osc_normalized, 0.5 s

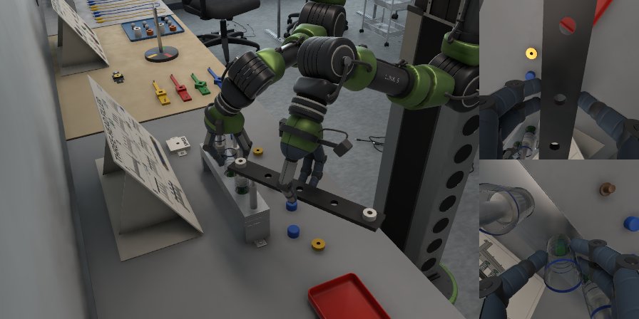R 523 4 922, -4 3 -100, -81 59 5, 24, tips 0 -21 146, 12 20 147, -12 21 147. L 485 267 1022, 0 0 -100, 88 48 0, 35, tips 0 27 145, 12 -25 146, -12 -25 146. Base. Camera 812 802 1549, -30 -75 -59, -92 40 -5

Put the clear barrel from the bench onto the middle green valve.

[0.004, -0.003, 0.010, 0.000, 0.000, 0.000, 0.40, 0.000, -0.078, 0.009, 0.000, 0.080, 0.008, 0.000, 0.079, 0.008, 0.000, 0.000, 0.000, 0.000, 0.000, 0.000, 0.68, 0.000, 0.000, 0.000, 0.000, 0.000, 0.000, 0.000, 0.000, 0.000, 0.000, 0.000, 0.000]
